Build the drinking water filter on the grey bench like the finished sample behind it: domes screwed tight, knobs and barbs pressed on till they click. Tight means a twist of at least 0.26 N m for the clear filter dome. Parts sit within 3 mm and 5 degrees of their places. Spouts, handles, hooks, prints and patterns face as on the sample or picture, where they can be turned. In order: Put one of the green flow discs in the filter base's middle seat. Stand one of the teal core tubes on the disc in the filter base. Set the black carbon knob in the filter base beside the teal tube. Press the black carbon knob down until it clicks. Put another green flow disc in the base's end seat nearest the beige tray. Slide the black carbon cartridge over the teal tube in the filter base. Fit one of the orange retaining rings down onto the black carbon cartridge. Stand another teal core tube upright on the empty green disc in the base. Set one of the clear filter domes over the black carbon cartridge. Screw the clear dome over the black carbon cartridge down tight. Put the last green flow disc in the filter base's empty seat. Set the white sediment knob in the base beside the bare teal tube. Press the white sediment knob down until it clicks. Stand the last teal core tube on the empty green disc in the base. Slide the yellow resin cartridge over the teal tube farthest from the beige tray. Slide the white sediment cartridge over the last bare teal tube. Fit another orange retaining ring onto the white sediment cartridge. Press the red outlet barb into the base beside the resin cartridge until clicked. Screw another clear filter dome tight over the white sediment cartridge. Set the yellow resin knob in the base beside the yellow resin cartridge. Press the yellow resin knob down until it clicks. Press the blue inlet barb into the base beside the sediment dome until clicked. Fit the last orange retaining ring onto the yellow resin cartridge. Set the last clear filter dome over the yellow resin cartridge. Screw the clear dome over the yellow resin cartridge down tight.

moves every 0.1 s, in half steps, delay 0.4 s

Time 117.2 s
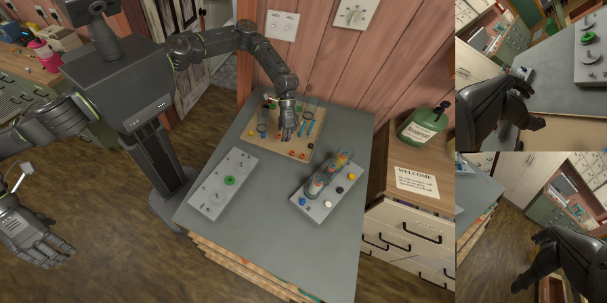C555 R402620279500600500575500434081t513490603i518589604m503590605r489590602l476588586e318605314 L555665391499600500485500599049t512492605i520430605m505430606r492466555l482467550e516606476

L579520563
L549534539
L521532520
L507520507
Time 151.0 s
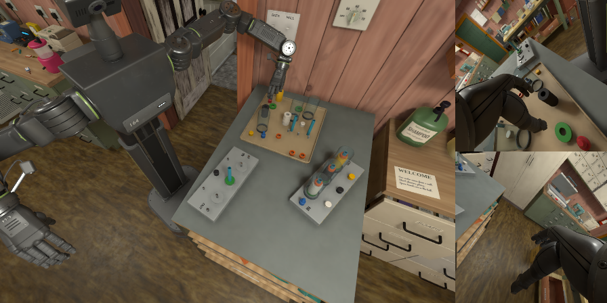C555 R402620280500600500575500434081t513490603i518589604m503590605r489590602l476588586e318605314 L552670460499600499540501592058t513496605i520425605m506425605r492466556l482467550e499596494

hold
L497508501
hold
hold
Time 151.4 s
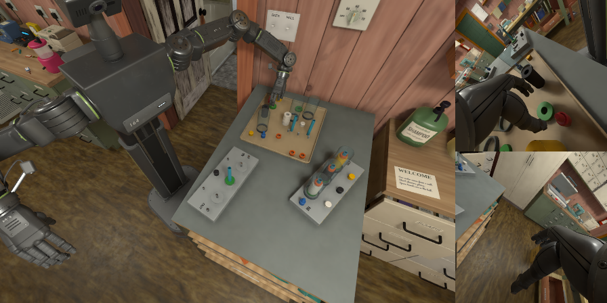C555 R402620280500600500575500434081t513490603i518589604m503590605r489590602l476588586e318605314 L556687466499600499537501593058t513496605i520425605m506425605r492466556l482467550e507603487

hold
hold
hold
L497498498
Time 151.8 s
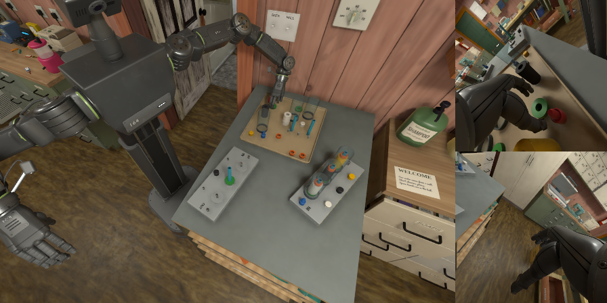C555 R402620280500600500575500434081t513490603i518589604m503590605r489590602l476588586e318605314 L556690466500600500537500593058t513496605i520425605m506425605r492466556l482467550e508604486

hold
hold
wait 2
L499510502t500497499i500506500m500505500
L499520502
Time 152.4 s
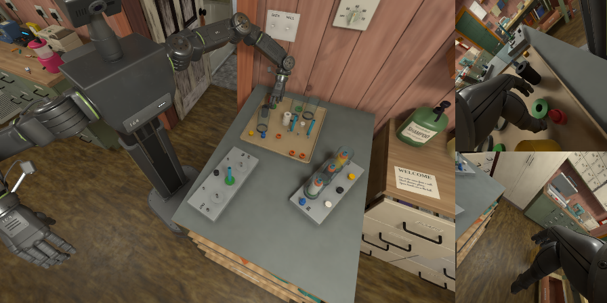C555 R402620280500600500575500434081t513490603i518589604m503590605r489590602l476588586e318605314 L556690466500600500537500593058t513496605i520425605m506425605r492466556l482467550e508604486

L499526502t500496500i500506500m500505500
L500524500t500495500i500506500m500505500
Lt500495500m500505500
L498508499t500495500i500505500m500505500
Lt500496500i500505500m500505500
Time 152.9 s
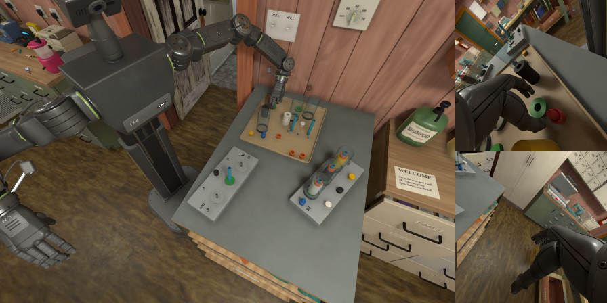C555 R402620280500600500575500434081t513490603i518589604m503590605r489590602l476588586e318605314 L556692466500600500537500593050t513493604i520430605m505429605r492466556l482467550e509604486

Lt500496500m500505500
Lt500496500i500504500m500505500
Lt500501500i500499500m500505500
Lt500499500i500501500m500501500
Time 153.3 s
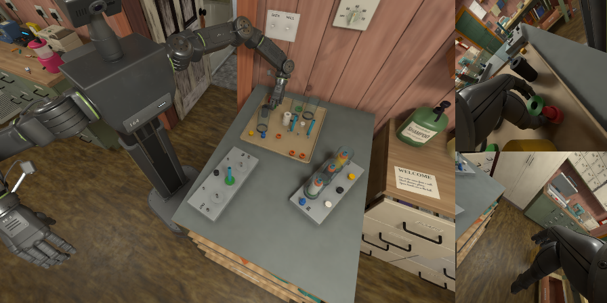C555 R402620280500600500575500434081t513490603i518589604m503590605r489590602l476588586e318605314 L556694466500600500537500593039t513488604i520436605m505435605r492466556l482467550e510606484

Lt500493499i500502500m500502499r500500499l500500499
Lt500487498i500505499m500504498r500500497l500500498
Lt501487498i499505499m500505498l501500498
L497484501t501488498i499507499m500507498l501500498
L497458501t501488498r500500498l501500498
L497422498r500500498
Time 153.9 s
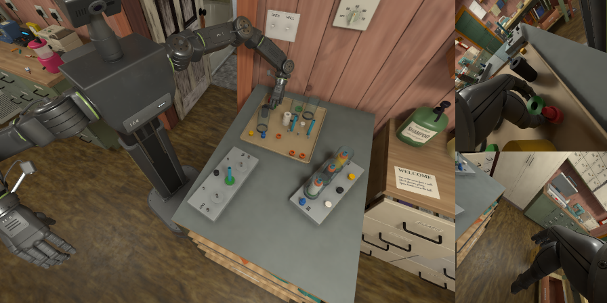C555 R402620280500600500575500434081t513490603i518589604m503590605r489590602l476588586e318605314 L556694466500600500537500593034t513486604i520439605m505439605r492466555l482467550e510606484

L495390492r500500498l500500498
L488374478
L476372455r500500498l500500498e447462548
L464388429e450472540
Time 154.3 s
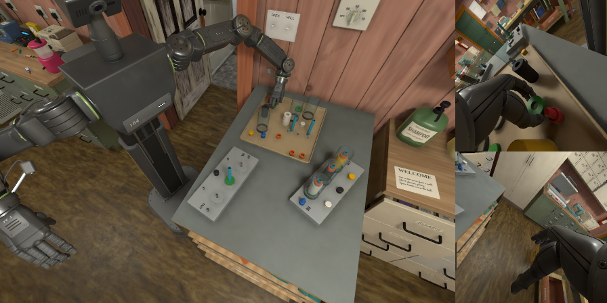C555 R402620280500600500575500434081t513490603i518589604m503590605r489590602l476588586e318605314 L556691466500600500537500593032t513485604i520440605m506439605r492466552l483467547e509605485

L453408405
L444432388r500499498l500499499
L440452376499500502500
L437470370
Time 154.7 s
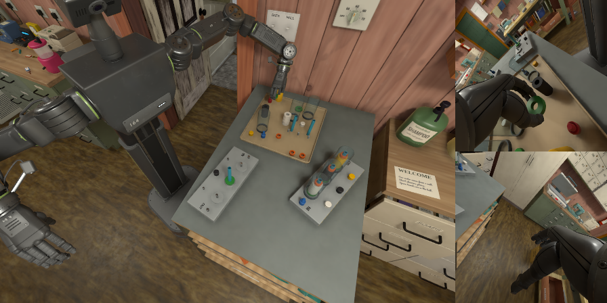C555 R402620280500600500575500434081t513490603i518589604m503590605r489590602l476588586e318605314 L554672462501600500537500593032t513485604i520440605m506439605r492466550l482467545e502597492

L436482367
L434492366r499499499l500499499
L434498366
L435502364
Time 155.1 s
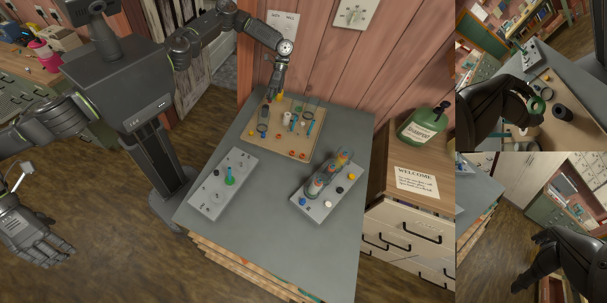C555 R402620280500600500575500434081t513490603i518589604m503590605r489590602l476588586e318605314 L546661444501600501537499593032t513485604i520440605m506439605r492465548l482466544e495594497

L434504363
L434506363
L433506365
L433506365
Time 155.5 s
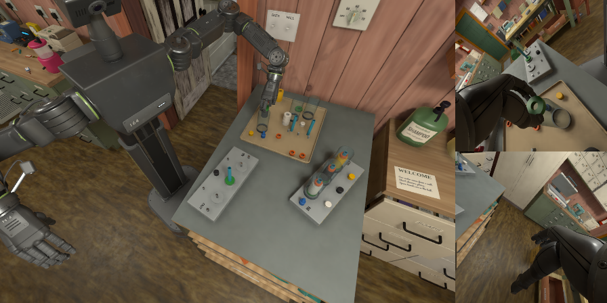C555 R402620280500600500575500434081t513490603i518589604m503590605r489590602l476588586e318605314 L536660423501600501537499593032t513485604i520440605m506439605r491465547l482465543e498595495

L433508365
L434512366
L433520368e566542400
L438534375
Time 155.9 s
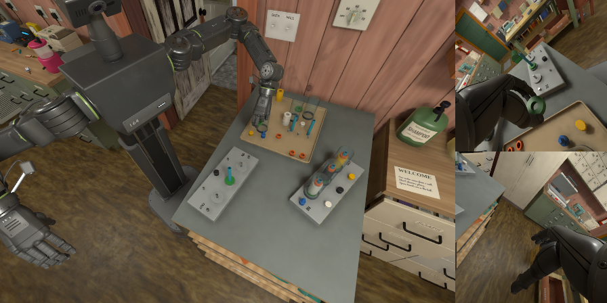C555 R402620280500600500575500434081t513490603i518589604m503590605r489590602l476588586e318605314 L526661401500600501537499593032t513485604i520440605m506439605r491465547l482465543e506599488

L442554387
L456566412
L468570445
L483558473
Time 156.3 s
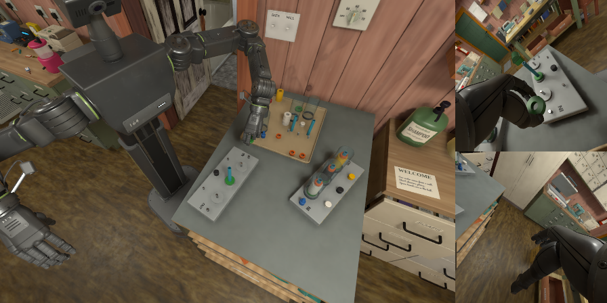C555 R402620279500600500575500434081t513490603i518589604m503590605r489590602l476588586e318605314 L516663380500600501537499593032t513485604i520440605m506439605r491465547l482465543e517606475

L491538492
hold
Lm499505499r500499500
hold
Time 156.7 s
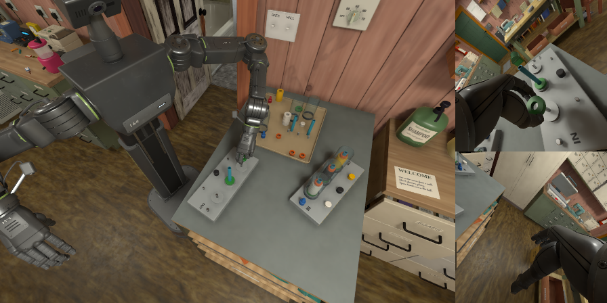C555 R402620279500600500575500434081t513490603i518589604m503590605r489590602l476588586e318605314 L510673366500600501537499593032t513485604i520440605m506439605r491465547l482465543e524613460

hold
hold
hold
hold
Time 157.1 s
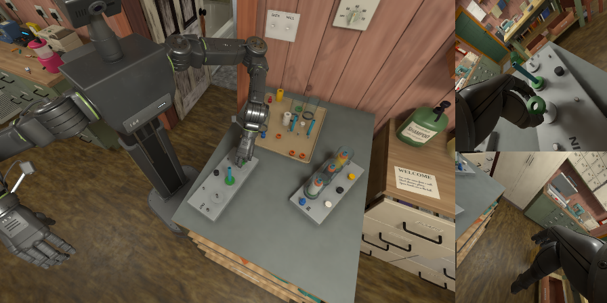C555 R402620280500600500575500434081t513490603i518589604m503590605r489590602l476588586e318605314 L509676365500600500537500593032t513485604i520440605m505439605r491464547l482465543e524615458

hold
L500498504
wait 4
L500510500t501489498m501504499
L500522500502500501500t501491499i500505499
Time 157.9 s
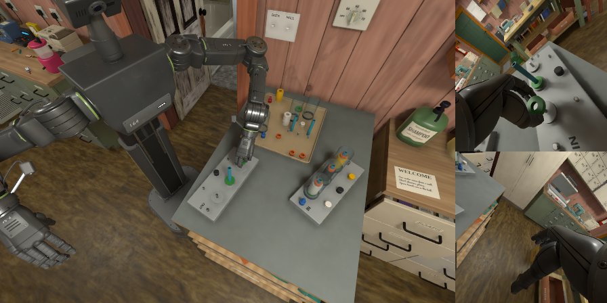C555 R402620279500600500575500434081t513490603i518589604m503590605r489590602l476588586e318605314 L509676366500600500537500593032t513485604i520440605m505439605r491464547l482465543e524615458

L500536500t501492499m500503499
L499542502i499504499
L501538503t501492499i499504499
L499528502t500493499r500500501l500500501
L499516502m500502500
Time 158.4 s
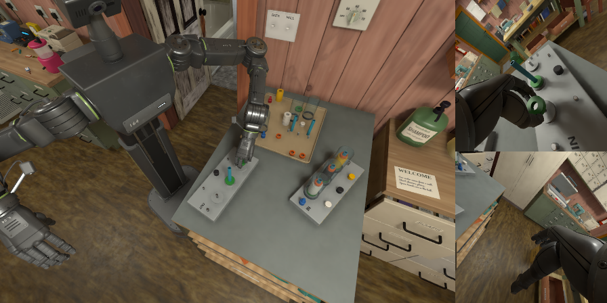C555 R402620279500600500575500434081t513490603i518589604m503590605r489590602l476588586e318605314 L509678365500600501537500593033t513485604i520440605m505439605r491464547l482465543e524615458

Lr500501501
Li500504499l501501501
hold
hold
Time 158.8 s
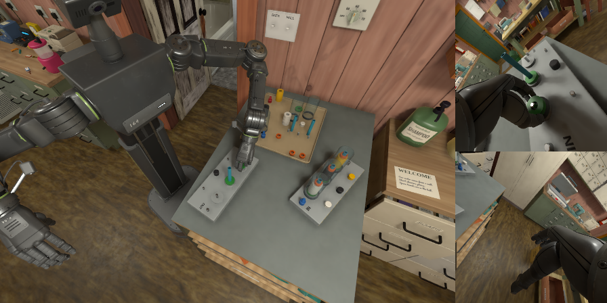C555 R402620279500600500575500434081t513490603i518589604m503590605r489590602l476588586e318605314 L510684365500600501537499593033t513485604i520440605m505439605r491464548l482465543e524618457

L501502503t501494499
L501506503r500500501
hold
hold
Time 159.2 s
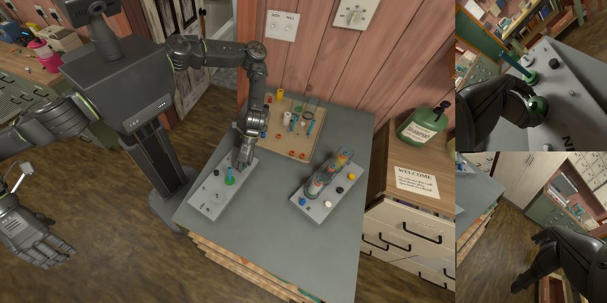C555 R402620279500600500575500434081t513490603i518589604m503590605r489590602l476588586e318605314 L509685365500600501537499593033t513485604i520440605m505439606r491465549l482466544e524618456

hold
hold
Lt500497500i500502500m500501500
Lt500499500i500500501m500501500
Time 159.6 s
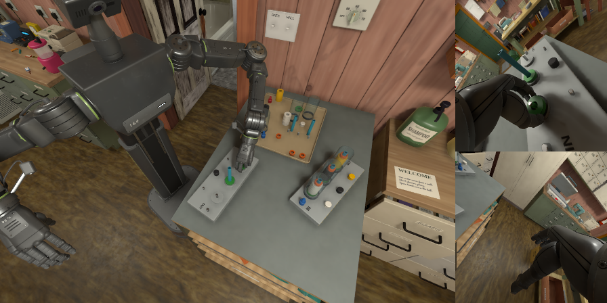C555 R402620279500600500575500434081t513490603i518589604m503590605r489590602l476588586e318605314 L510685366500600501537499593033t513485604i520440605m505439606r491465549l482466545e524619456

Lt500501500i500499500m500499500
Lt500502500i500498500m500498500
Lt500502500i500498499m500497500
Lt500503500i500497500m500496500
Lt500503500i500494500m500493500r500500502l500500501
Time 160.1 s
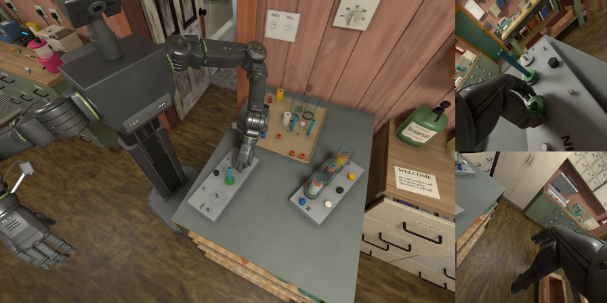C555 R402620279500600500575500434081t513490603i518589604m503590605r489590602l476588586e318605314 L510685366500600501537499593034t513486604i520439606m505439606r491465549l482466545e524619456

Lt500502500m500495500r500502503l500502502
Ll501502503
Lr500501503
hold
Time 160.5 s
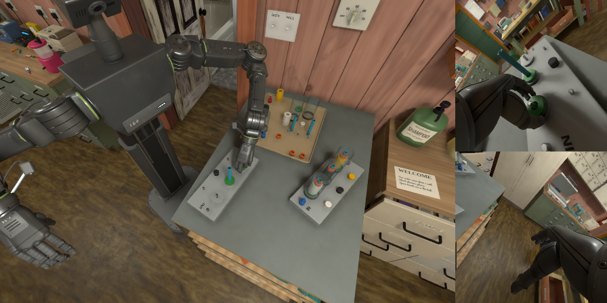C555 R402620279500600500575500434081t513490603i518589604m503590605r489590602l476588586e318605314 L510685366500600501537499593040t513489604i520436605m505435606r491465550l482466545e524619456

Ll500500501
Lr500500502l500500501
Ll500500501
hold
Ll500499501
L499496502t500502500i500497500m500498499
L501476503t500504500i500495500m500496499
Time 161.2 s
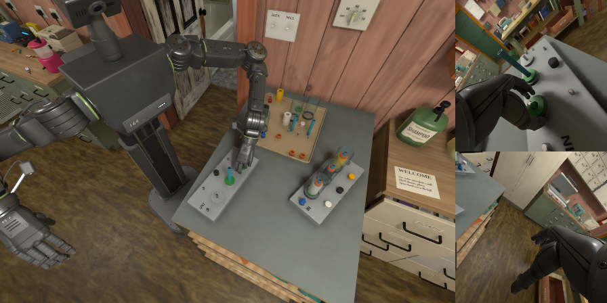C555 R402620279500600500575500434081t513490603i518589604m503590605r489590602l476588586e318605314 L510685366500600501537499593046t513490604i520432605m505431606r492467555l482468549e524619456

L502450508
L509420527499496502500
L519404554500494500500
L532408585500494500500
L541424609500494500500
L547444625500494500500
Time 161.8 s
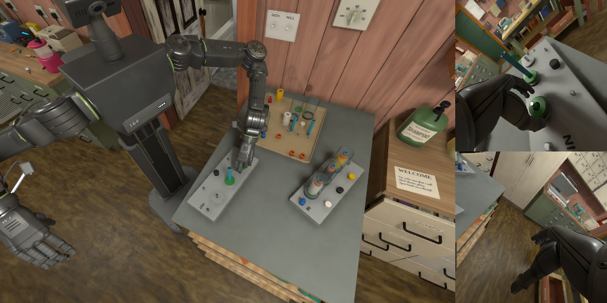C555 R402620279500600500575500434081t513490603i518589604m503590605r489590602l476588586e318605314 L510683366500600501537499593053t513493604i520428605m505428605r492467555l482467550e524618457

L552458633500492500500
L553468636500492500500
L555474637500492500500
L554474638500494500500
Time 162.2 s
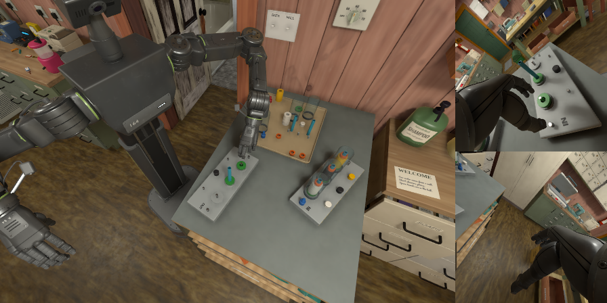C555 R402620279500600500575500434081t513490603i518589604m503590605r489590602l476588586e318605314 L514668377500600501534499594054t513494604i520427605m505427605r492467555l482467550e520609470

L555474639500494500500e420458569
L555476639500494500500e425468557
L555478639500492500500
L555480639502492501500
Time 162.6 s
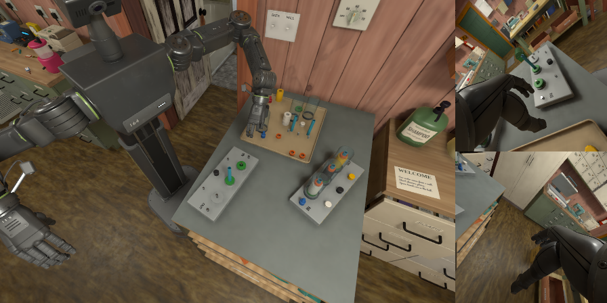C555 R402620280500600500575500434081t513490603i518589604m503590605r489590602l476588586e318605314 L523662398500600500530500595054t513494604i520427605m505427605r492467555l482467550e508600486

L555488639502492501500
L555506637502492501500
L550530629501494498500
L538566598501494498500
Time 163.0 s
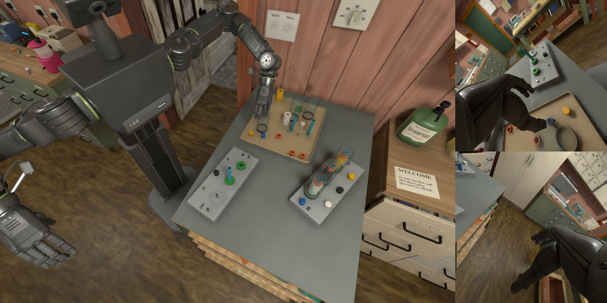C555 R402620280500600500575500434081t513490603i518589604m503590605r489590602l476588586e318605314 L531658420500600499526501596054t513494604i520427605m505427605r492467555l482467550e496594496

L524596564
L512600533
L505586515503498499500
L501554506
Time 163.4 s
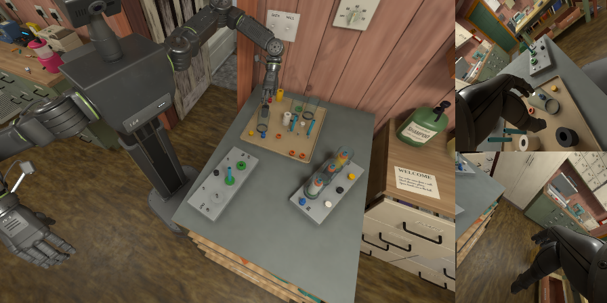C555 R402620280500600500575500434081t513490603i518589604m503590605r489590602l476588586e318605314 L540658441499600499522501598054t513494604i520427605m505427605r492467555l482467550e489592500

hold
L497508501
hold
L497500501
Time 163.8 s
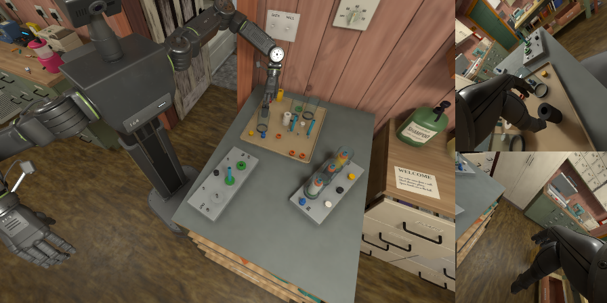C555 R402620280500600500575500434081t513490603i518589604m503590605r489590602l476588586e318605314 L543673449500600499521501598054t513494604i520427605m505427605r492467555l482467550e492594498

hold
hold
hold
hold
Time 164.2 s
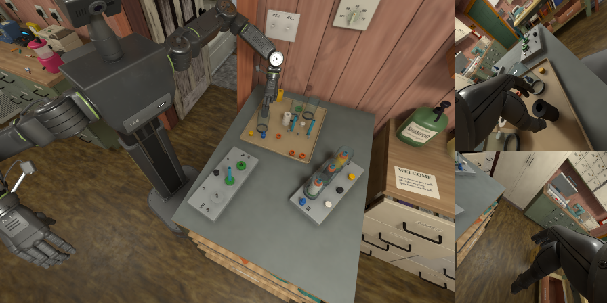C555 R402620280500600500575500434081t513490603i518589604m503590605r489590602l476588586e318605314 L543676450500600500520500598054t513494604i520427605m505427605r492467555l482467550e494595498

L499498497
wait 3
L497516501t500496500i500503500m500503500
L499534502t500494500i500505500m500505500
L499544502i500505500
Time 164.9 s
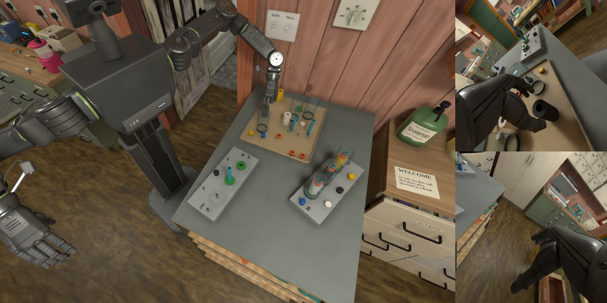C555 R402620280500600500575500434081t513490603i518589604m503590605r489590602l476588586e318605314 L543676449500600500520500598054t513494604i520427605m505427605r492467555l482467550e494595498

L499540502t500495500i500505500m500505500
L499526502t500496500i500505500m500504500
Lt500496500i500505500m500504500
L497504501t500496500i500505500m500504500
Lt500496500i500505500m500504500
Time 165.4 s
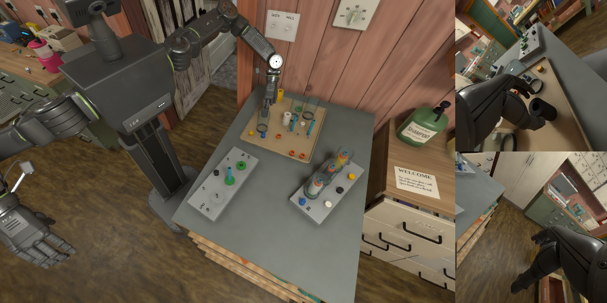C555 R402620280500600500575500434081t513490603i518589604m503590605r489590602l476588586e318605314 L543680450500600500520500598045t513489604i520431605m505431605r492467555l482467550e495596497

Lt500496500i500505500m500504500
Lt500496500i500505500m500504500
Lt500501500i499500500m500504500
Lt500496500i499502500m500501500
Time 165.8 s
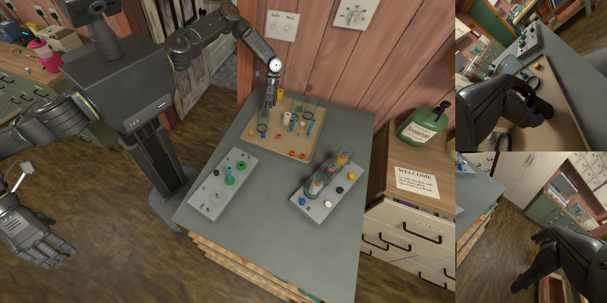C555 R402620280500600500575500434081t513490603i518589604m503590605r489590602l476588586e318605314 L543684450500600500520500598035t513485604i520437605m505436605r492467555l482467550e497597496

Lt501490498i499504499m500502499r500499498l500500499
Lt501485497i499507499m500504499r500500497l501500498
L500484500t501489498i500505499m500504499
L500456500t500489498i499507499m500506499r500500498l501500498
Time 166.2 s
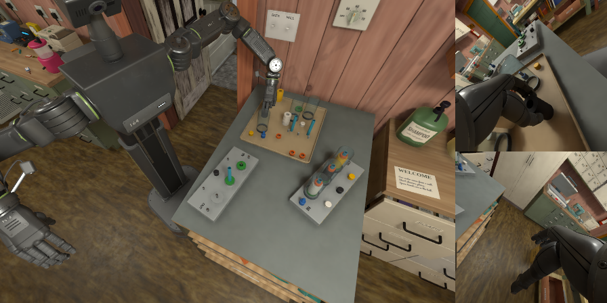C555 R402620280500600500575500434081t513490603i518589604m503590605r489590602l476588586e318605314 L543684450500600500520500598030t513483605i520441606m505440605r492467555l482467550e497597496

L498420499i499507498m500506498r500500498l500500498
L497386498r500500498
L493366489t501486497i499507498m500506498r500500498l500500498
L485360474t502484496i499508498m500507498r500500498e456478522
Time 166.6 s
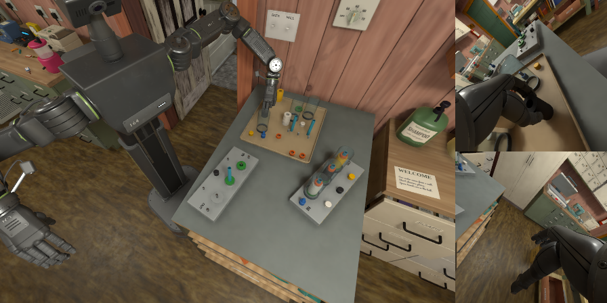C555 R402620280500600500575500434081t513490603i518589604m503590605r489590602l476588586e318605314 L543684450500600500520500598028t513481604i520441606m505439605r492466553l482467548e496597496

L476368450r500500498l500499498e467482515
L463384426r500499498e481488507
L454404404l500499498e494490501
L445424387e510500495
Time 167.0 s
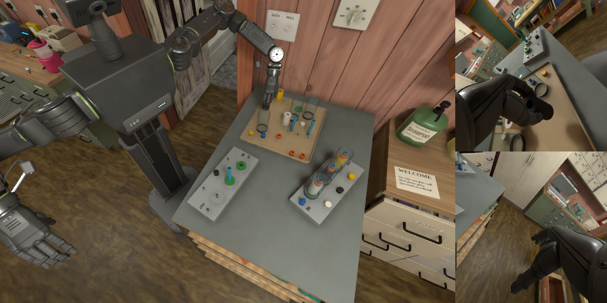C555 R402620280500600500575500434081t513490603i518589604m503590605r489590602l476588586e318605314 L543668449500600500520500598028t512482605i520442605m505440605r492467551l482467546e491593499

L443442376e527504486
L440456369r500499499l500499499
L439466366
L435476364
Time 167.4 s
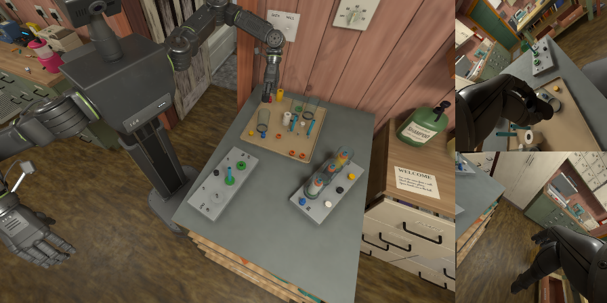C555 R402620280500600500575500434081t513490603i518589604m503590605r489590602l476588586e318605314 L539649439500600501520499598027t513481605i520442605m505440605r492466548l482466544e486590501

L435482364
L434486363r499499499
L434486363
L435488361
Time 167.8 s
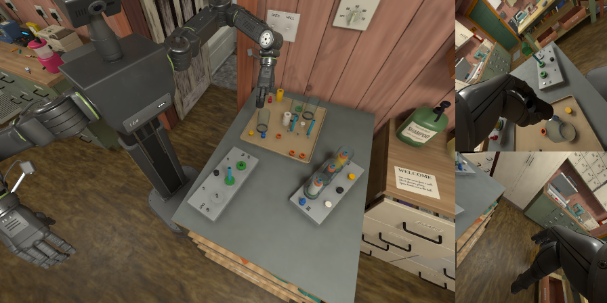C555 R402620280500600500575500434081t513490603i518589604m503590605r489590602l476588586e318605314 L530640419500600501520499598027t513481605i520442605m505440605r492465548l482465543e492591499

L437488363
L435488361
L434488363e585540362
L434488363
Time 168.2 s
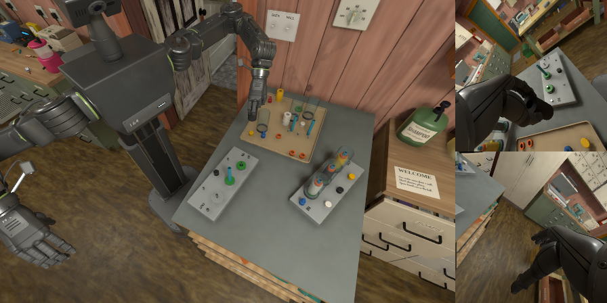C555 R402620280500600500575500434081t513490603i518589604m503590605r489590602l476588586e318605314 L520638397500600501520499598027t513481605i520442605m505440605r491464547l482465542e505596489

L434494366
L437502370
L446518389
L461534422
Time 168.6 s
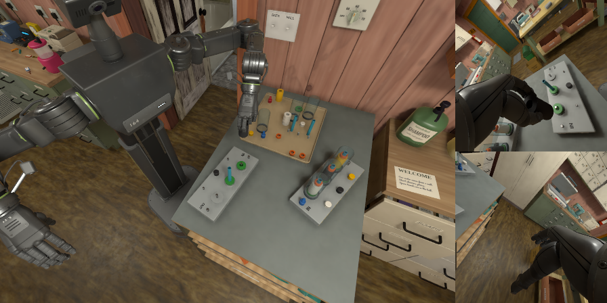C555 R402620279500600500575500434081t513490603i518589604m503590605r489590602l476588586e318605314 L510636375500600501520499598027t513481605i520442605m505440605r491464547l482465542e520604470

L477538458
L489528484
hold
hold
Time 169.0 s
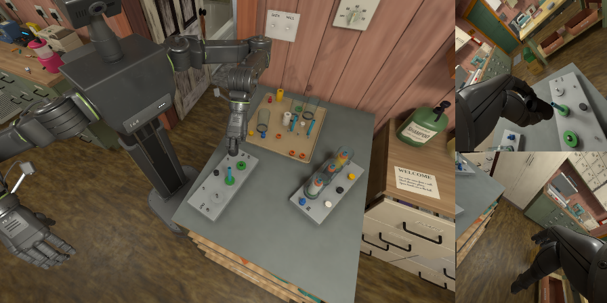C555 R402620279500600500575500434081t513490603i518589604m503590605r489590602l476588586e318605314 L500636354500600501520499598027t513481605i520442605m505440605r491464547l482465542e529608446

hold
hold
hold
hold
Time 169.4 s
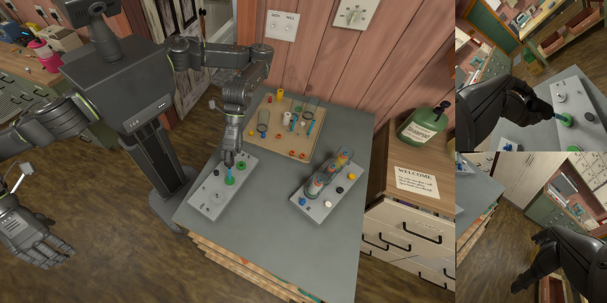C555 R402620279500600500575500434081t513490603i518589604m503590605r489590602l476588586e318606314 L497641348500600500520500598027t513481605i520442605m505440605r491464547l482465542e529611439

hold
L500498504
hold
L500498504
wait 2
L500520504
L498538503
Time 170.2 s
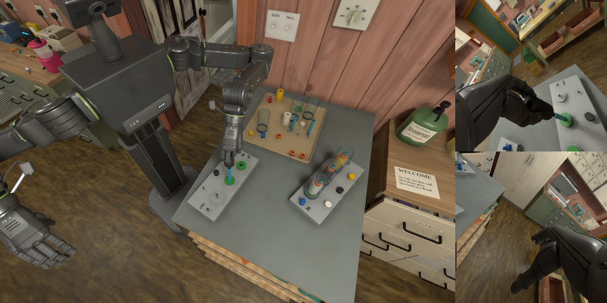C555 R402620279500600500575500434081t513490603i518589604m503590605r489590602l476588586e318606314 L497641348500600500520500598027t513481605i520442605m505440605r491464547l482465542e529611440

L497546505
L498540503
L500528504t503484496
L499520502
L499516502
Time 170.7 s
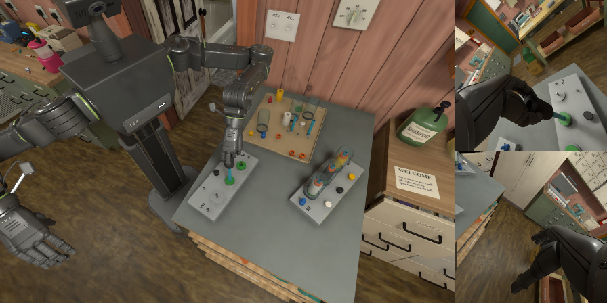C555 R402620279500600500575500434081t513490603i518589604m503590605r489590602l476588586e318606314 L497645349500600500520500598027t513481605i520442605m505440605r491464547l482465542e529612440

L499514502
hold
hold
hold
